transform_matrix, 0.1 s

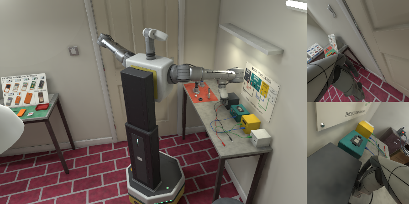R 550 -396 847, 14 8 -99, -77 -61 -16, 0, tips 19 44 122, 19 65 123, 7 49 68, -11 46 61. L 289 469 985, 5 5 -100, 34 -94 -3, 7, tips 17 -34 121, 18 -68 123, 7 -47 79, -11 -43 70. Base. Camera -1066 -830 1894, 68 50 -53, 57 -82 -5
right matrix: 0.619 -0.772 0.141 0.550 -0.785 -0.615 0.081 -0.396 0.024 -0.161 -0.987 0.847; gripper: 0.000; thumb: 0.019 0.044 0.122; index: 0.019 0.065 0.123; middle: 0.007 0.049 0.068; ring: -0.011 0.046 0.061
left matrix: 0.939 0.341 0.051 0.289 0.339 -0.939 0.052 0.469 0.065 -0.032 -0.997 0.985; gripper: 0.007; thumb: 0.017 -0.034 0.121; index: 0.018 -0.068 0.123; middle: 0.007 -0.047 0.079; ring: -0.011 -0.043 0.070
base: 0.000 0.000 0.000

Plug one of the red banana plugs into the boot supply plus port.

right matrix: 0.619 -0.773 0.140 0.538 -0.785 -0.614 0.082 -0.385 0.022 -0.161 -0.987 0.876; thumb: 0.018 0.040 0.122; index: 0.018 0.068 0.123; middle: 0.007 0.048 0.070; ring: -0.011 0.045 0.063
left matrix: 0.986 0.156 0.058 0.343 0.155 -0.988 0.024 0.437 0.061 -0.015 -0.998 0.981; gripper: 0.010; thumb: 0.016 -0.032 0.122; index: 0.017 -0.069 0.124; middle: 0.007 -0.047 0.080; ring: -0.011 -0.043 0.071
